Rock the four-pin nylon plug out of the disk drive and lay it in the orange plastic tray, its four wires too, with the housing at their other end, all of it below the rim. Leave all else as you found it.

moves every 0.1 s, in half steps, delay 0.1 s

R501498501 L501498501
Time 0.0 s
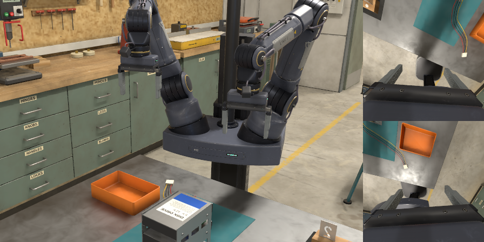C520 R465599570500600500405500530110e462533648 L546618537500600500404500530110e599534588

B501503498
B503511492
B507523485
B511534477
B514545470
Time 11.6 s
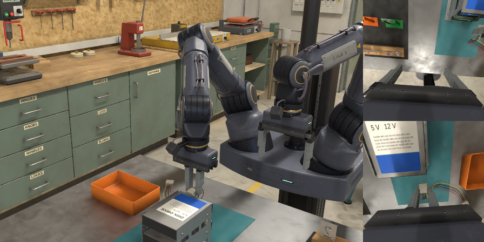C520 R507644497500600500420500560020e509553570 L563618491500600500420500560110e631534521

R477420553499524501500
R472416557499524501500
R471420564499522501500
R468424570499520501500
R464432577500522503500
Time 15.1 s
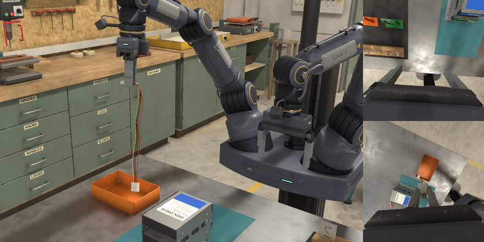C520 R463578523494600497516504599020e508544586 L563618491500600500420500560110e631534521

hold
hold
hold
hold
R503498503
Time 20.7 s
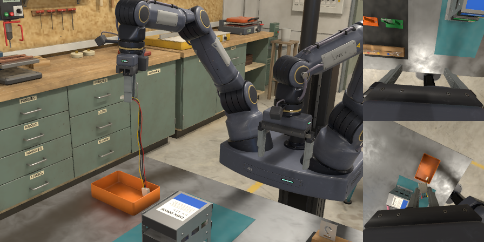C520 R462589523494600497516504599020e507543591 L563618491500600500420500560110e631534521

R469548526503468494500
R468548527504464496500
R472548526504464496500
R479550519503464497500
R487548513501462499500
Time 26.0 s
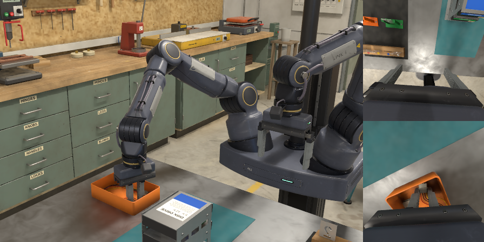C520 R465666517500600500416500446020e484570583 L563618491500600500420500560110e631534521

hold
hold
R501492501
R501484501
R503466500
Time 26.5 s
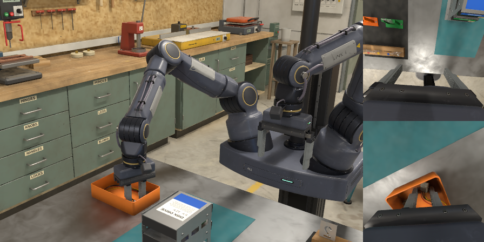C520 R465666517500600500416500446031e484570584 L563618491500600500420500560110e631534521

R503446500
R501424504
R499410510e512468525
R496402521
R492406537
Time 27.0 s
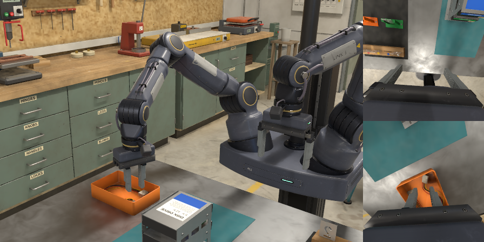C520 R465651518500600500416500446031e487563588 L563618491500600500420500560110e631534521

R489416545
R489430545
R493448535
R496466524
R497482514
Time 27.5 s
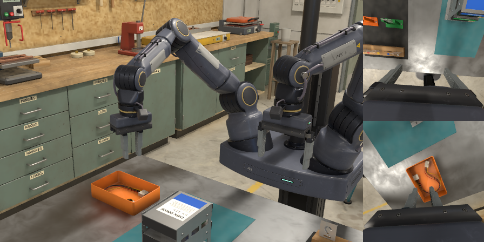C520 R463631528500600500416500446031e491554598 L563618491500600500420500560110e631534521

R499492507
hold
hold
hold
hold
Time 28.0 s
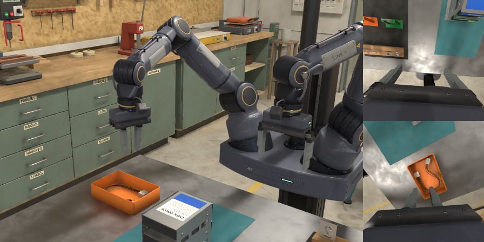C520 R462629529500600500416500446031e492553600 L563618491500600500420500560110e631534521

hold
hold
hold
hold
hold
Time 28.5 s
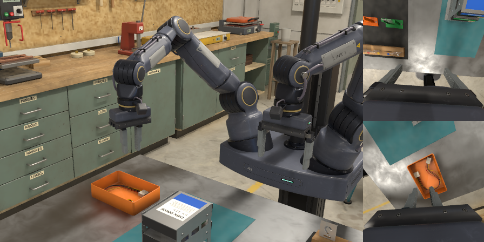C520 R462629529500600500416500446031e492553600 L563618491500600500420500560110e631534521

hold
hold
hold
hold
hold
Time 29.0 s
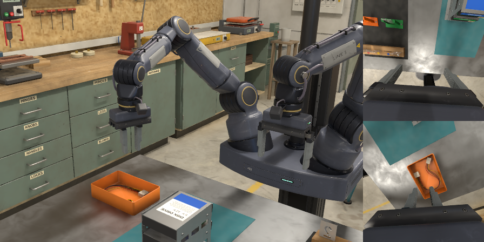C520 R462629529500600500416500446031e492553600 L563618491500600500420500560110e631534521

hold
hold
hold
hold
hold
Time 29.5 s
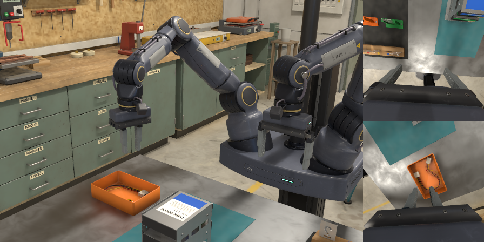C520 R462629529500600500416500446031e492553600 L563618491500600500420500560110e631534521

done
